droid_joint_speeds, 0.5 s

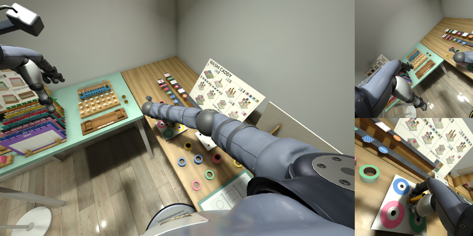R joints 56 3 -78 42 32 -96 132, 597 -154 40, 0 0 -100, 2 -100 0, 16, tips 14 30 124, 24 61 125, 5 61 125, -10 42 56, -22 42 51. L joints 104 50 -72 122 77 -98 69, 474 174 495, 0 0 -100, -100 0 0, 96, tips 15 12 123, 21 -106 124, 4 -106 125, -13 -107 122, -28 -104 102. Torso joints 844. Base. Head -20 52. Camera 121 -25 729, 58 -21 -79, -34 -94 0

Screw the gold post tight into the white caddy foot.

[0.09, -0.22, -0.01, -0.50, 0.19, 0.03, 0.16, 0.78, -0.005, -0.045, 0.012, 0.003, 0.023, 0.006, 0.000, 0.024, 0.007, 0.000, 0.000, 0.000, 0.000, 0.000, 0.000, 0.00, 0.00, 0.00, 0.00, 0.00, 0.00, 0.00, 0.00, 0.000, 0.000, 0.000, 0.000, 0.000, 0.000, 0.000, 0.000, 0.000, 0.000, 0.000, 0.000, 0.000, 0.000, 0.000, -0.001, 0.000, 0.000, 0.000, 0.00, 0.00]
